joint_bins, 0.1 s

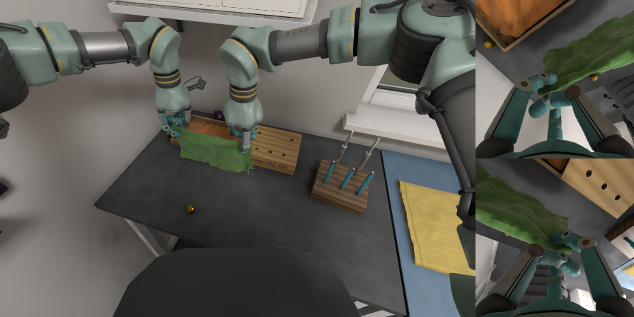R joints 112 10 -116 85 -90 86 -29, 521 -19 165, -1 -1 -100, -33 -94 1, 13, tips 0 28 101, 6 1 144, -9 5 146. L joints 107 24 -111 77 -101 96 -91, 584 158 164, -1 0 -100, -33 -94 1, 13, tips 0 -28 101, 6 -1 145, -9 -4 147. Torso joints 290. Base. Head -1 47. Camera 107 0 565, 68 -1 -74, -1 -100 0

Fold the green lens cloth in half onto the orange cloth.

127 119 126 115 125 128 126 0 128 128 128 128 128 128 128 128 128 126 129 129 119 127 123 121 0 128 128 128 128 128 128 128 128 128 128 128 128 128 128 128
